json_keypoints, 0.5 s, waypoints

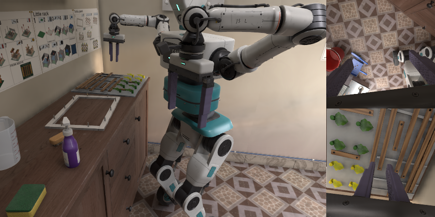R 175 -629 177, 1 -10 -100, 79 -60 7, 26. L 364 347 237, 0 0 -100, 0 -100 0, 128. Base. Camera 765 800 529, -52 -74 -42, -83 56 4
{"right": {"points": [173.6, -617.7, 296.3, 157.3, -615.3, 175.3, 193.6, -642.9, 178.5]}, "left": {"points": [363.9, 346.9, 357.4, 364.2, 272.7, 237.6, 363.9, 420.7, 237.3]}, "base": [0.0, 0.0, 0.000]}

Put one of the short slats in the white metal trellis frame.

{"right": {"points": [145.4, -799.9, 199.7, 128.5, -785.8, 79.6, 162.3, -815.9, 79.8]}, "left": {"points": [364.0, 346.7, 357.4, 364.2, 272.6, 237.5, 363.9, 420.6, 237.4]}}
